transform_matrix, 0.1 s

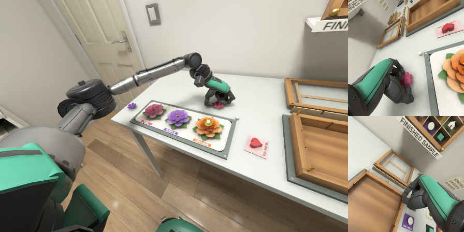R 558 -287 969, 0 0 -100, 100 -1 0, 0, tips 13 41 123, 18 52 125, 6 44 68, -10 41 61, -21 40 55. L 613 122 824, 0 -1 -100, -44 90 -1, 25, tips 16 -19 107, 16 -74 108, 6 -44 74, -10 -40 66, -21 -40 60. Base. Head 31 30. Camera 201 47 1166, 57 45 -69, 50 -86 -15
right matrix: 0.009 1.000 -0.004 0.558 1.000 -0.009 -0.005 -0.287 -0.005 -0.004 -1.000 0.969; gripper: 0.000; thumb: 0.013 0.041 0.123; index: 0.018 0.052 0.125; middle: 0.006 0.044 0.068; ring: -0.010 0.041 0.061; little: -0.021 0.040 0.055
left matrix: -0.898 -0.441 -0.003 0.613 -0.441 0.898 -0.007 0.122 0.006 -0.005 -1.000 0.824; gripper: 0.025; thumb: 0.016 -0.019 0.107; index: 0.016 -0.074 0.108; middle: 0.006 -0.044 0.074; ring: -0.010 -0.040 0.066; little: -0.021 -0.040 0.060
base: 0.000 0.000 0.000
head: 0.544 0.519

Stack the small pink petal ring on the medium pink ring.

right thumb: 0.014 0.044 0.122; index: 0.018 0.049 0.125
left gripper: 0.020; thumb: 0.016 -0.022 0.106; index: 0.016 -0.072 0.107; middle: 0.006 -0.044 0.072; ring: -0.010 -0.040 0.065; little: -0.021 -0.040 0.059
